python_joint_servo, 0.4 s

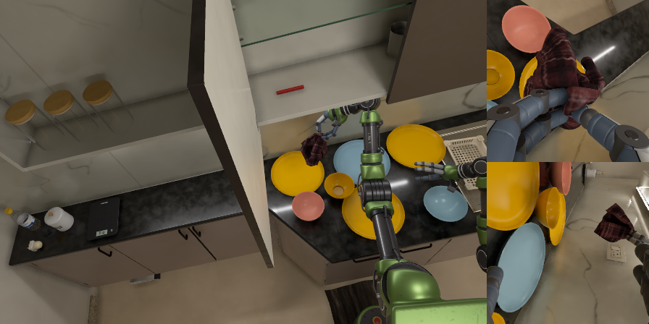R joints -13 39 89 35 -107 -65, 643 103 190, 1 97 -23, -18 23 96, 126, tips 0 -75 146, 12 74 147, -12 74 147. L joints 11 74 55 -68 -99 -152, 688 508 349, -30 45 -84, 25 89 39, 0, tips 0 7 145, 12 -8 145, -12 -6 147. Torso joints 517. Base. Camera -155 447 1474, 49 27 -83, 22 -96 -18
right.servo_j([-0.223, 0.677, 1.558, 0.619, -1.865, -1.142])
right.gripper.move(0.126)
right.move_thumb(0.000, -0.075, 0.146)
right.move_index(0.012, 0.074, 0.147)
right.move_middle(-0.012, 0.074, 0.147)
left.servo_j([0.189, 1.286, 0.952, -1.180, -1.731, -2.654])
left.gripper.move(0.000)
left.move_thumb(0.000, 0.007, 0.145)
left.move_index(0.012, -0.008, 0.145)
left.move_middle(-0.012, -0.006, 0.147)
torso.move(0.517)
base.move(0.000, 0.000, 0.000)

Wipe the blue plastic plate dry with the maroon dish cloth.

left.move_thumb(0.000, -0.021, 0.128)
left.move_index(0.012, 0.011, 0.136)
left.move_middle(-0.012, 0.017, 0.135)
base.move(-0.039, 0.093, 0.019)
